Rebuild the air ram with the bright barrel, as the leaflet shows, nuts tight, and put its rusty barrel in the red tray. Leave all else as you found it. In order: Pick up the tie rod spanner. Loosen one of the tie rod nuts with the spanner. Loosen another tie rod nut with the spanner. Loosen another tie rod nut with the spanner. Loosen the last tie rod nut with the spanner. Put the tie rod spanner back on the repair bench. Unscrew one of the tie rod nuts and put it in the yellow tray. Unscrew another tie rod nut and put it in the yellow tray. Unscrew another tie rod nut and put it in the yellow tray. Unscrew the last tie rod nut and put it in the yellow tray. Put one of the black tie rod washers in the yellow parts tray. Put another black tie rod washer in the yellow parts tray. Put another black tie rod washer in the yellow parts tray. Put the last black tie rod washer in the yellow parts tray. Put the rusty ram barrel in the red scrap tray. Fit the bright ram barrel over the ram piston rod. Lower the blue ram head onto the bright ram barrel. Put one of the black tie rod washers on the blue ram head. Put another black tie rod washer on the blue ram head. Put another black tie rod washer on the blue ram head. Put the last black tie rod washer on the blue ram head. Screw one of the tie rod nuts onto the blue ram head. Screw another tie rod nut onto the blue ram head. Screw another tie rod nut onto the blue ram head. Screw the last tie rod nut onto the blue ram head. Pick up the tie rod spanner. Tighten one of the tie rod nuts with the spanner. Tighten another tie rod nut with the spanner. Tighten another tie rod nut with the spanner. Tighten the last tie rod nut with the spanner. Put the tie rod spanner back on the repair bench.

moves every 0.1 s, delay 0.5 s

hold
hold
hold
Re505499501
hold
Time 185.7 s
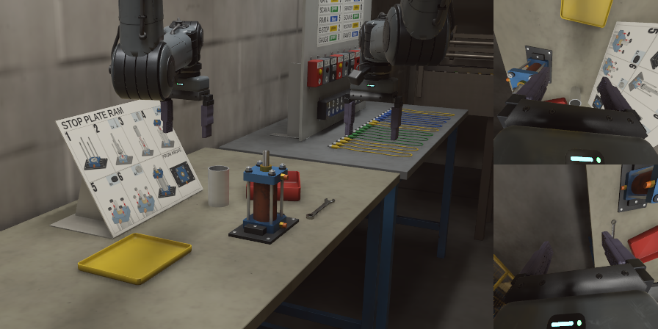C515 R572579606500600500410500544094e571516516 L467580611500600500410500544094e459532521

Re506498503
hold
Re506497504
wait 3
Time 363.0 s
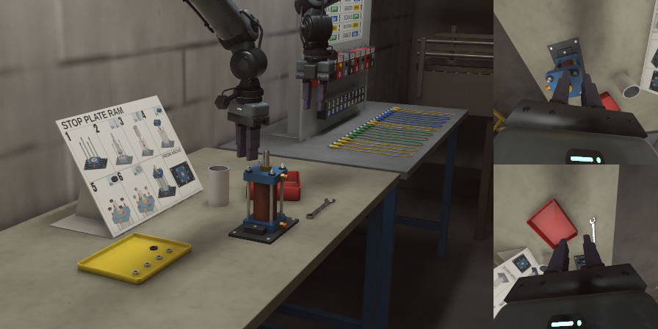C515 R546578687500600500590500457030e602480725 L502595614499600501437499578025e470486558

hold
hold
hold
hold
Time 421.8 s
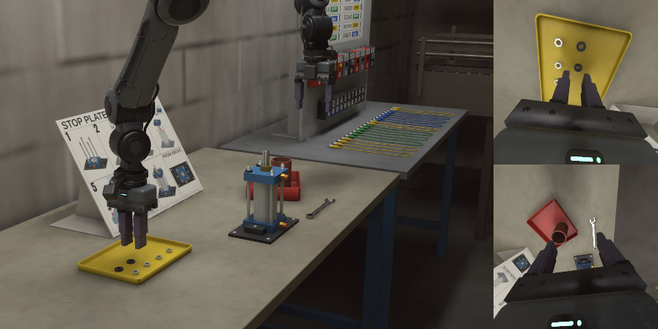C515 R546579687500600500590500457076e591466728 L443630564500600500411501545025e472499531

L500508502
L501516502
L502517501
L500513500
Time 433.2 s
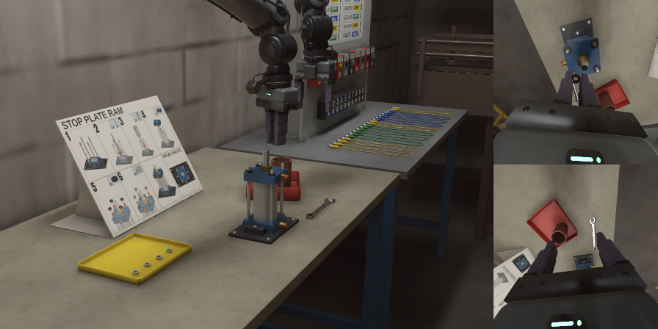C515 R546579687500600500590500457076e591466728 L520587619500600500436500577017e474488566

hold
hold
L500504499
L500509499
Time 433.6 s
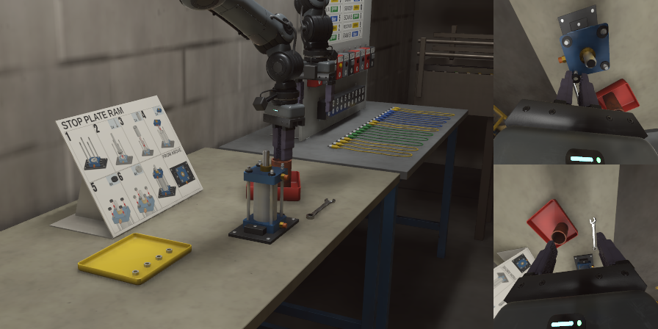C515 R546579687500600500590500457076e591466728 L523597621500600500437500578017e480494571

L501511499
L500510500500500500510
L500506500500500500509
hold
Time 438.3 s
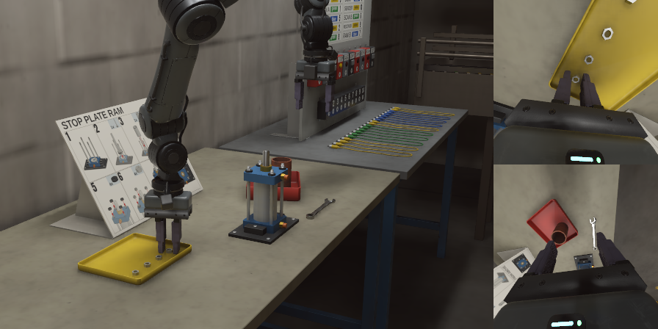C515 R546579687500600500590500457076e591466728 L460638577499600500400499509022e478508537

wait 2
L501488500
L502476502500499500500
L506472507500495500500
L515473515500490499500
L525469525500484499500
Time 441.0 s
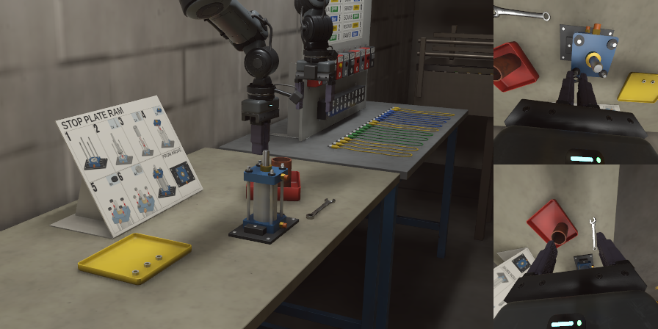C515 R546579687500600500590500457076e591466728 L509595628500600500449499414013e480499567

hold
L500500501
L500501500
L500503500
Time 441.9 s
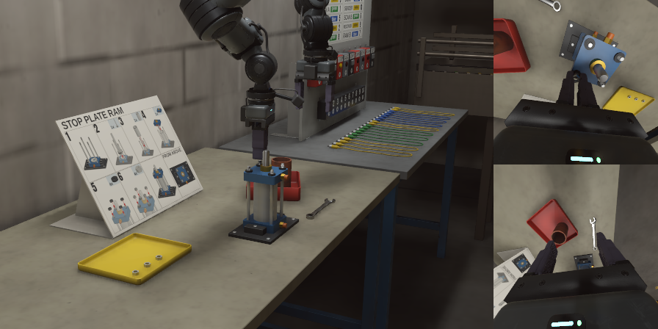C515 R546579687500600500590500457076e591466728 L509598628500600500474500403013e485508562

L500501501500525500500
L500501501500550500500
L501501501500558500500
L501501501500559500500e492482512
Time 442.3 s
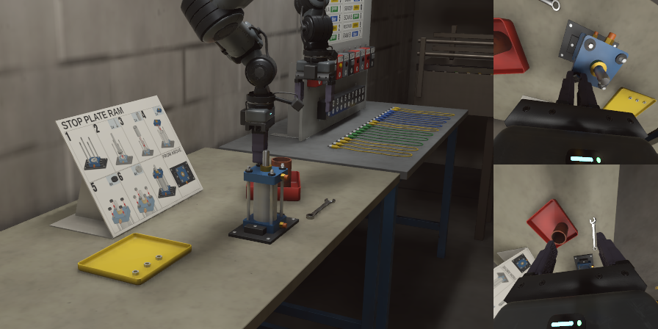C515 R546579687500600500590500457076e591466728 L509600628500600500474500403013e485509562

L501501501500559500500
L501501501500559500500
L501501501500559500500
L501501501500559500500e495479514
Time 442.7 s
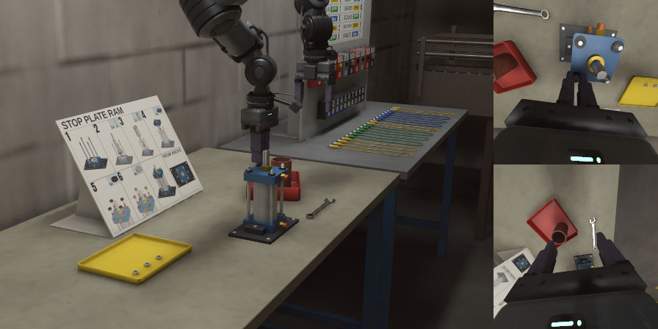C515 R546579687500600500590500457076e591466728 L509600628500600500441500420013e484506563

L501501501500559500500
L500501501500559500500
L500501500500559500500e499479516
L500501500500559500500
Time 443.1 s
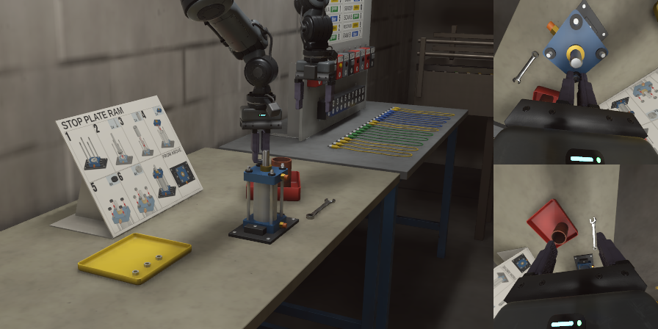C515 R546579687500600500590500457076e591466728 L509600628500600500400500496013e481499568

L500501500500559500500
L500501500500559500500e502486511
L500501500500558500500e501494504
L500501500500558500500e501499501
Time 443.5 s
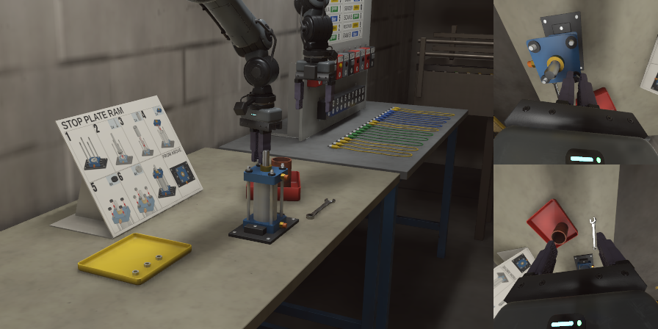C515 R546579687500600500590500457076e591466728 L510600628500600499435500576013e479490574

L500501501500559500500e501500501
L500501501500559500500e500500500
L500501501500558500500e500500500
L500501501500558500500e500500500
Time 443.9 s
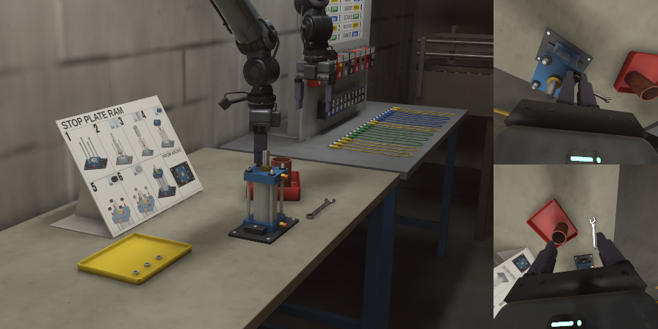C515 R546579687500600500590500457076e591466728 L510600627500600499520501598013e479482580

L500501501500558499500e500500500
L500501501500559499500e500501499
L500501501500559500500e500501499
L500501501500558500500e500501499
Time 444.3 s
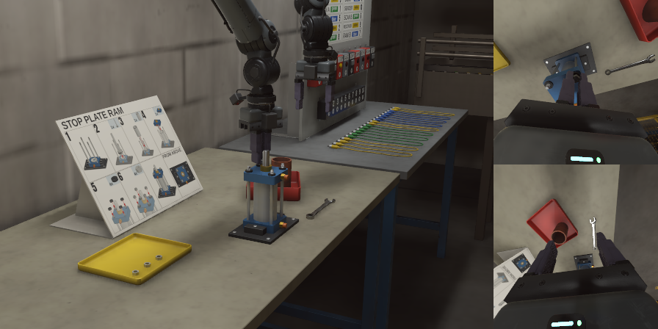C515 R546579687500600500590500457076e591466728 L509600627500600499589501546013e480481581

L500501501500558499500e500500500
L500501501500559499500e501497503
L500501501500559500500
L500501501500554500510
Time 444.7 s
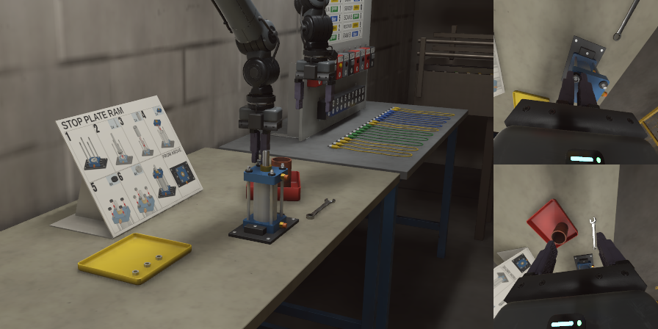C515 R546579687500600500590500457076e591466728 L509600627500600499591500459013e480481581

L500501501500533500508
L500501501500511500500
L500500500500502500500
hold
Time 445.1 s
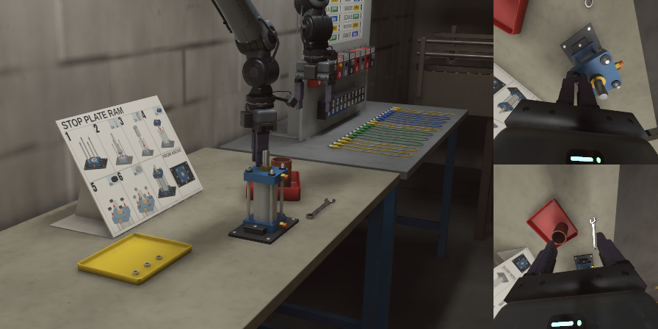C515 R546579687500600500590500457076e591466728 L509600627500600500525500403013e480480581

L500500500
hold
hold
hold
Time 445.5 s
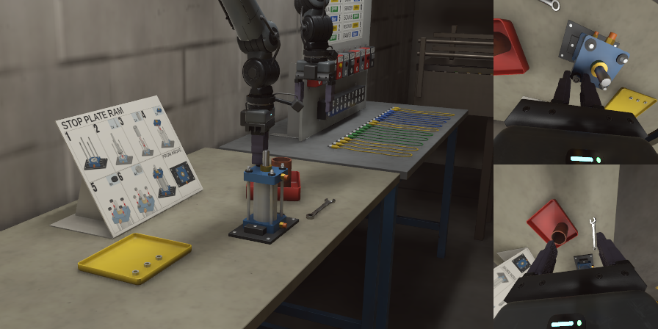C515 R546579687500600500590500457076e591466728 L509600628500600500473500404022e482476586

hold
L500500500500476500500
L500500500500453500500
L500500499500446500500
L500500499500446500500
L500500499500445500500
L500500500500445501500
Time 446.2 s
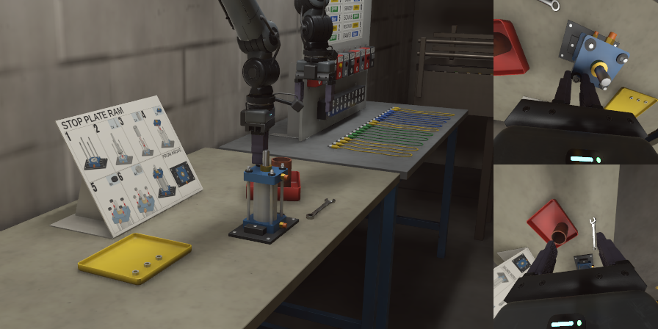C515 R546579687500600500590500457076e591466728 L509600628500600500473500404021e482476586

L501500500500446501500
L501500500501446500500
L500501500501445500500
L500501500500445500500
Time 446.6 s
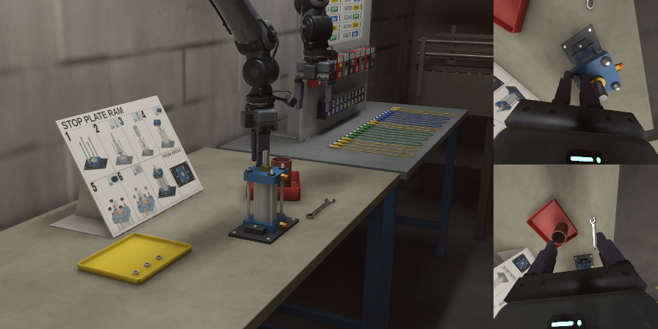C515 R546579687500600500590500457076e591466728 L509600628500600500548500412021e479484579

L500500500500445500500
L500500500500446500500
L500500500500446500500
L501500500500445500500
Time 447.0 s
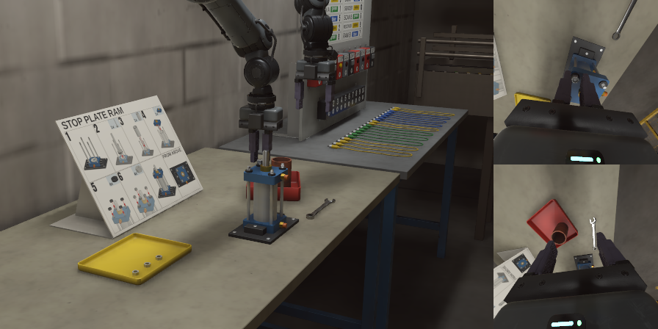C515 R546579687500600500590500457076e591466728 L509600628500600500597500477021e479492572

L501500500500445500500
L500501500500446500500
L499501500500446500500
L500500500500445500500e504506498
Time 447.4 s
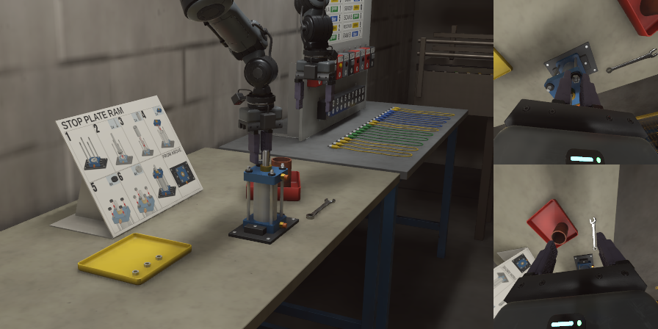C515 R546579687500600500590500457076e591466728 L509600627500600500582500558021e481501566

L501500500500445500500e500500501
L500500501500446500500e501501501
L500500500500446500500e500500501
L500500500500445500500e499498502
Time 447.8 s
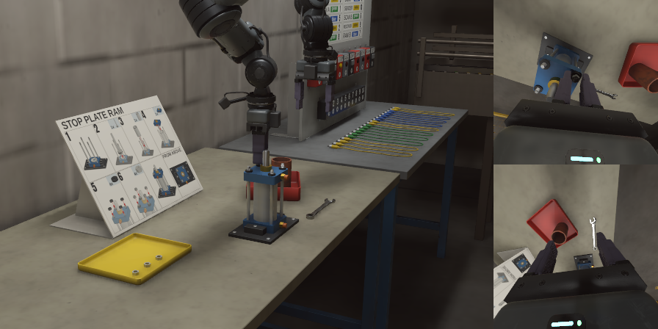C515 R546579687500600500590500457076e591466728 L509600627500600500511500599021e485508562

L500499500500445500500e500500501
L500500500500445500500e501500501
L500500500500445500500e501501500
L500500500500445500500e501502499
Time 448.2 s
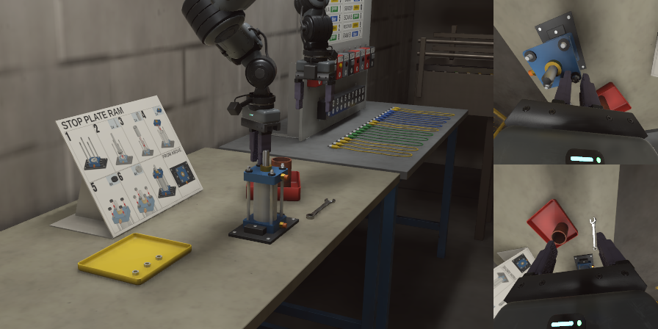C515 R546579687500600500590500457076e591466728 L509600628500600500434500575021e486510561

L501500500500445500500e500500500
L500500500500446500500
L500500501500446500500e507510495
L500501499500449500488
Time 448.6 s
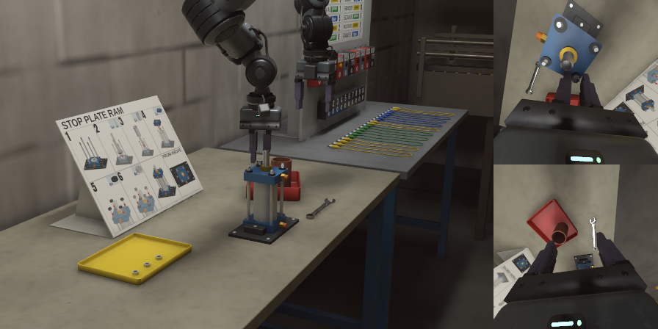C515 R546579687500600500590500457076e591466728 L509600627500600500400500500021e486510561

L500500500500468500500
L500500500
hold
hold
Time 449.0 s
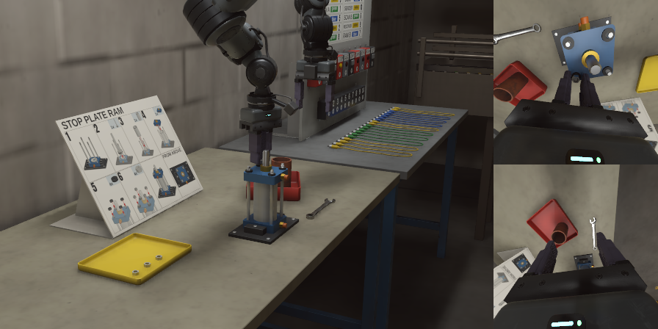C515 R546579687500600500590500457076e591466728 L509600628500600500433500426021e487511561

hold
L500500500500504500500
L500500500500525500496
L500500500500547500500
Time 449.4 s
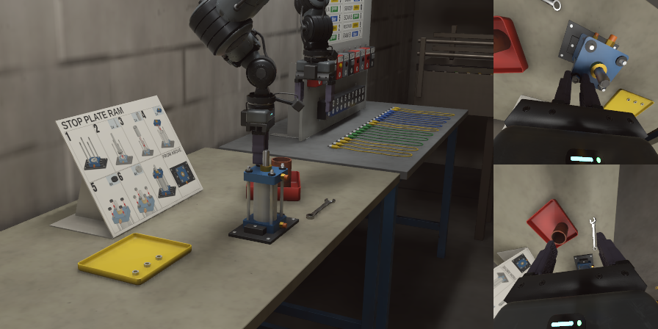C515 R546579687500600500590500457076e591466728 L509600628500600500477500403020e490515559

L500500500500556500500e488483508
L500500500500558500500
L500500500500558500500
L500500500500558500500
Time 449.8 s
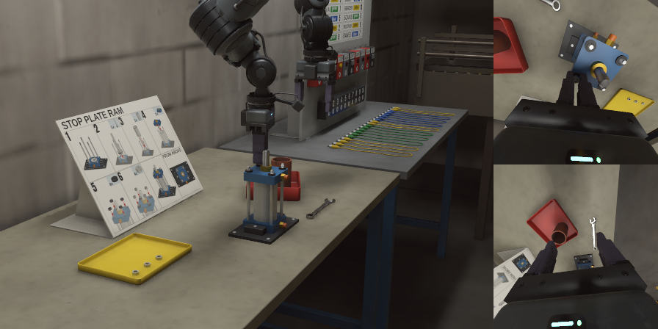C515 R546579687500600500590500457076e591466728 L509600627500600500474500403013e489514559

L500500500500559500500e491481512
L500500500500559500500
L500500500500558500500
L500500500500558501500
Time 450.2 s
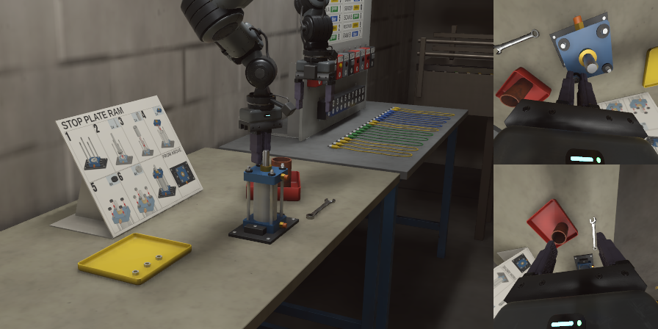C515 R546579687500600500590500457076e591466728 L509600627500600500413500451013e485508562

L500500500500559501500e496479515
L500500500500558500500
L500500500500558500500
L500500500500558500500
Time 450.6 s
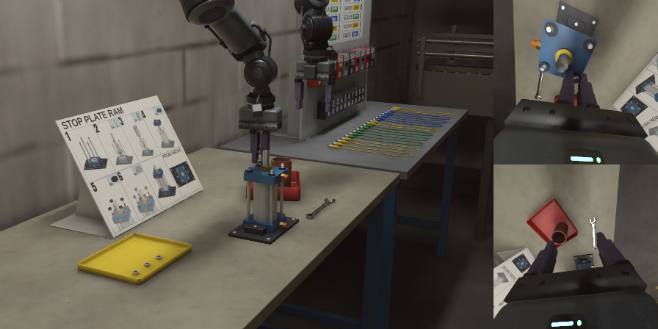C515 R546579687500600500590500457076e591466728 L509600627500600500408500538013e481500567

L500500500500558500500e501478518
L500500500500559501500
L500500500500559501500e503487512
L500500500500558500500e501497503
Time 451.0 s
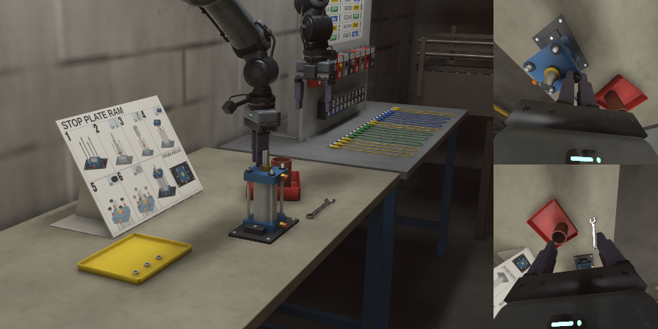C515 R546579687500600500590500457076e591466728 L509600627500600500472500596013e479492572

L500500500500558500500e500500500
L500500500500558500500e500501500
L500500500500558500500e500500500
L500500500500558500500e500498501
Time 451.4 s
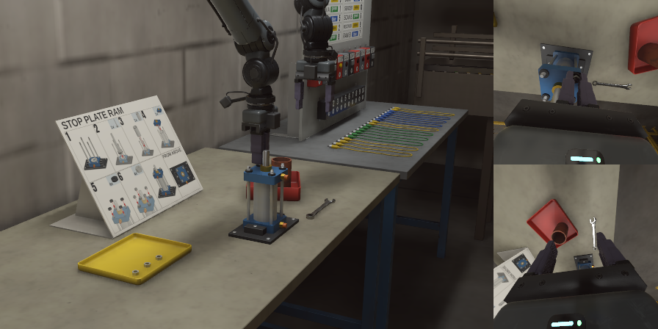C515 R546579687500600500590500457076e591466728 L509600628500600500558500581013e479483580

L500500500500559500500e500498501
L500500500500559500500e500500500
L500500500500558500500e500501500
L500500500500558500500
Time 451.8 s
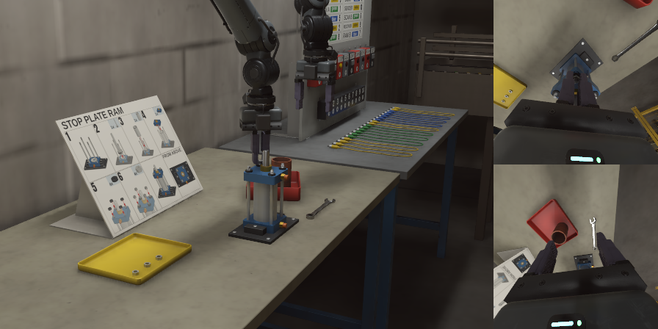C515 R546579687500600500590500457076e591466728 L509600628500600500600500506013e480482580

L500500500500559500500
L500500500500555500510
L500500500500533501508e504493507
L500500500500511501500
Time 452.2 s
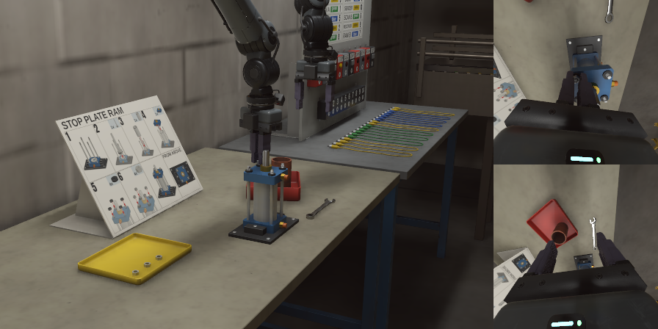C515 R546579687500600500590500457076e591466728 L509600628500600500566500425013e480481581

hold
hold
hold
hold
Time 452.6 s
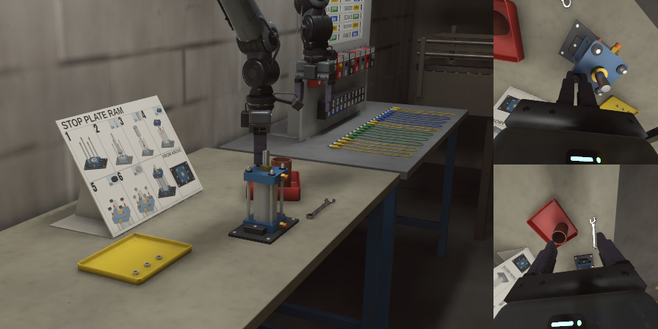C515 R546579687500600500590500457076e591466728 L509600627500600500485500401013e482475586

hold
L500500500500475500500
L500500500500450499500e491528476
L499500500500443500500e492534472
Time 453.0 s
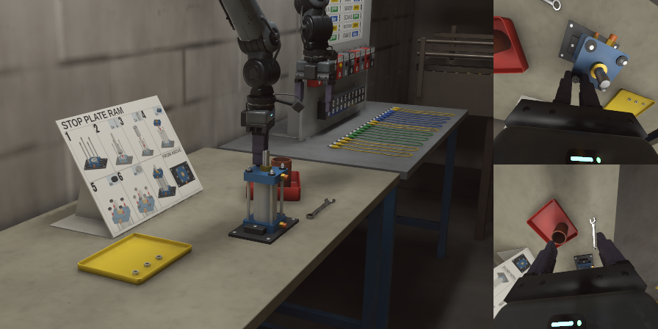C515 R546579687500600500590500457076e591466728 L509600627500600500476500403021e482475586

L499501499499442500500
L500500500500442500500
L500500500500442501500
L500500500500442500500
L500501501500442500500
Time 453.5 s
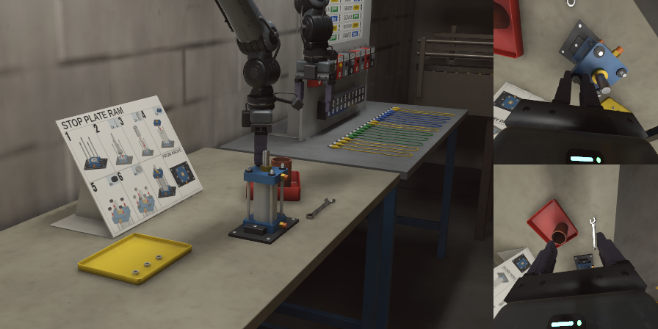C515 R546579687500600500590500457076e591466728 L510600628500600500513500401021e480481581

L500501500500442501500e504515490
L501500500500442501500
L500499500500441500500
L500500500500442500500
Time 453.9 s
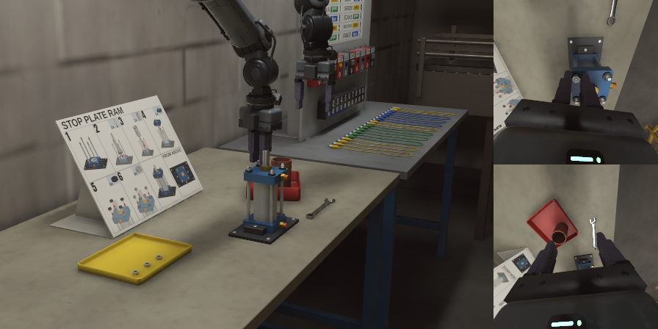C515 R546579687500600500590500457076e591466728 L509600627500600500586500448021e479492573

L500501500500442501500
L500501500500442501500
L500500500500442500500
L500500500500442500500
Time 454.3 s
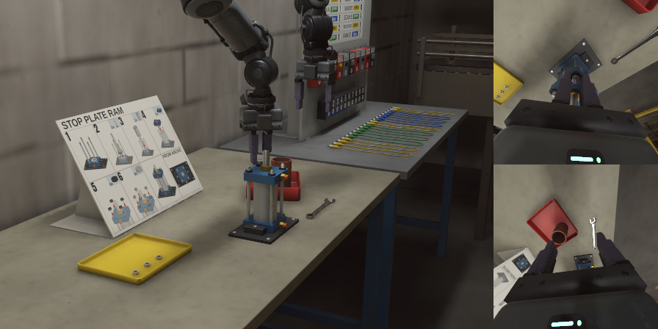C515 R546579687500600500590500457076e591466728 L509600628500600500594500535021e481499568

L500500500500442500500
L500500500500441500500
L500500500500441500500e504505498
L500500500500442501500e499499501
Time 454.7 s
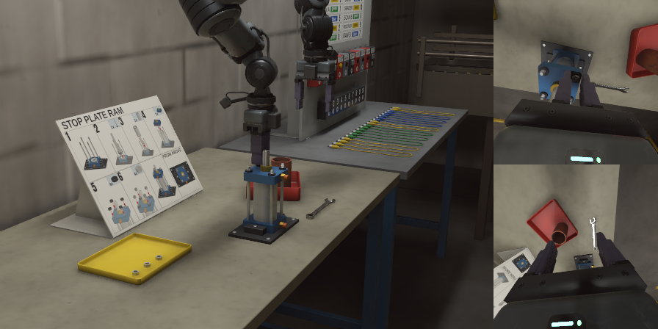C515 R546579687500600500590500457076e591466728 L509600628500600500531500595021e485507563

L499500501500442501500e499498502
L501500500500442500500e499499501
L500500500500442500500e501501500
L500500500500441500500e501501500
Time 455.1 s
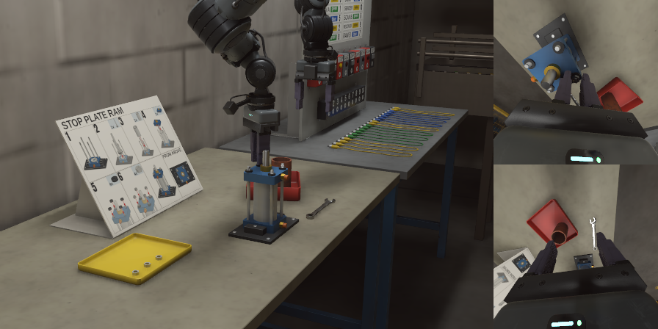C515 R546579687500600500590500457076e591466728 L509600627500600500445500584021e490514559

L500500500500441500500e499499500
L500500501500442500500e502502499
L500500500500442500500
L501500500500446500488
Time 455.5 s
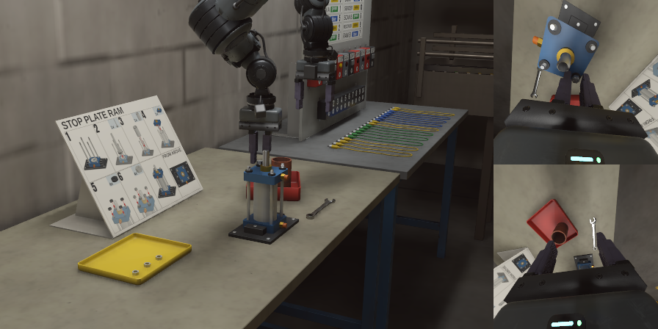C515 R546579687500600500590500457076e591466728 L509600627500600500400500510021e489514559

L500500500500466500500
L500500500
L500500500500498500500
hold
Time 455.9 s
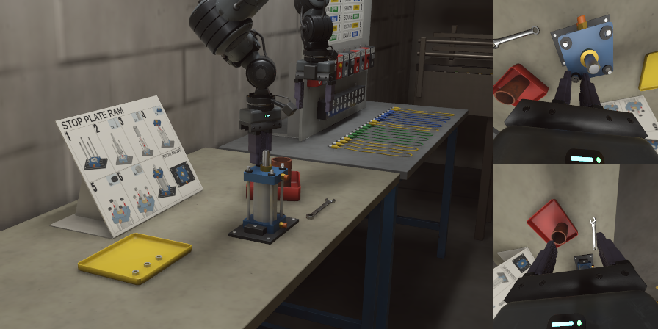C515 R546579687500600500590500457076e591466728 L509600628500600500430500428021e490515559

hold
L500501500500505500496
L500501500500525500500
L501500500500547500500e485485506
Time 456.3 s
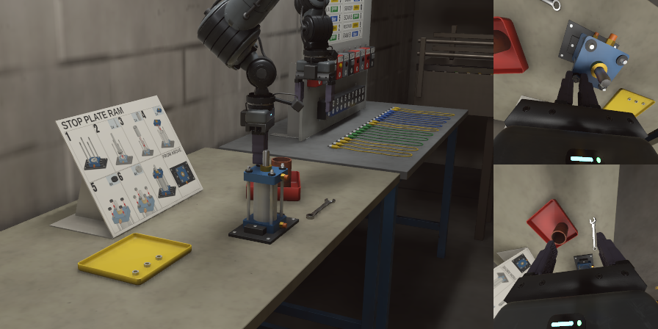C515 R546579687500600500590500457076e591466728 L509600627500600499476500403013e493518558

L501501500500557500500e479476511
L500501500500558500500
L500501500500558500500
L500501500500559500500e490482510
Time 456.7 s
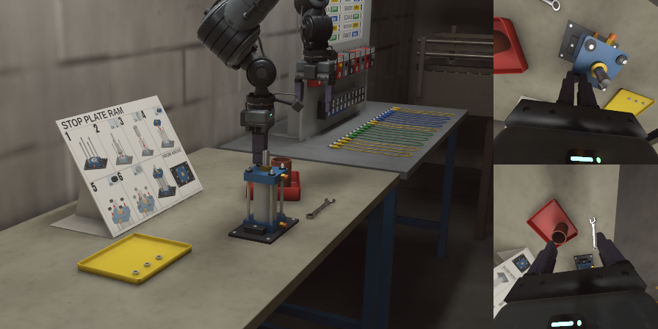C515 R546579687500600500590500457076e591466728 L509600627500600499473500404013e493518558

L500501500500559500500
L500500500500558500500
L500500500500558500500
L500500500500558500500
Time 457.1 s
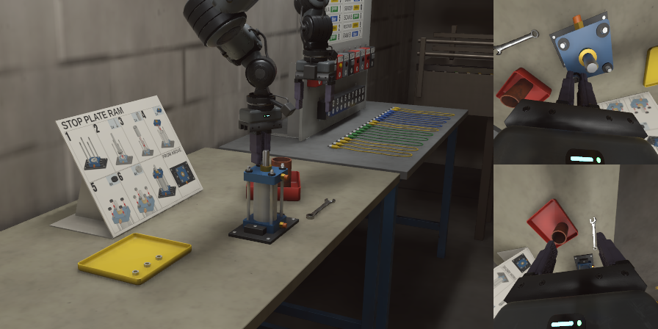C515 R546579687500600500590500457076e591466728 L509600628500600500412500452013e486510561

L500500500500558500500
L500500500500558500500
L500500500500558501500
L500500500500559501500
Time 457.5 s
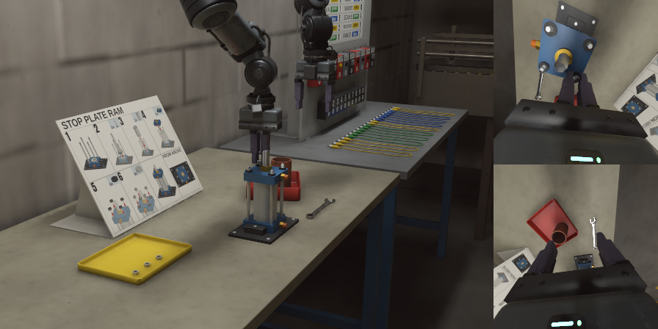C515 R546579687500600500590500457076e591466728 L509600628500600500408500539013e482502565

L500500500500559500500
L500500500500558500500e500478517
L500500500500558500500
L500500500500558500500
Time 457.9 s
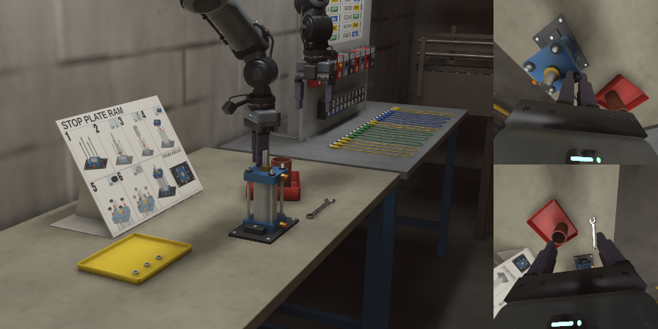C515 R546579687500600500590500457076e591466728 L509601628501600500473500596013e480495570

L500500500500558500500e502491508
L500500501500559500500e500501500
L500500501500558500500e500503498
L500500501500558500500e500501499
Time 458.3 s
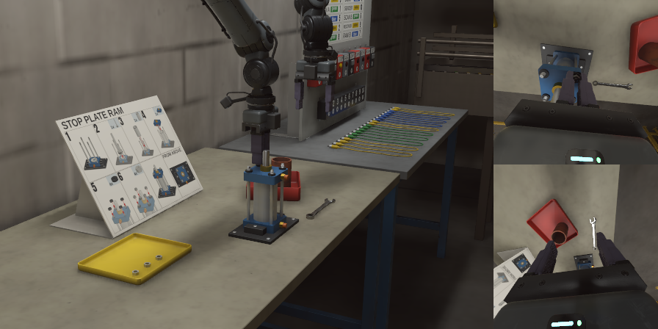C515 R546579687500600500590500457076e591466728 L509601627500600500558500581013e479486577

L500500501500559500500e500500500
L500500501500559500500e500499501
L500500500500558499500e500497502
L500500500500558499500e500498501
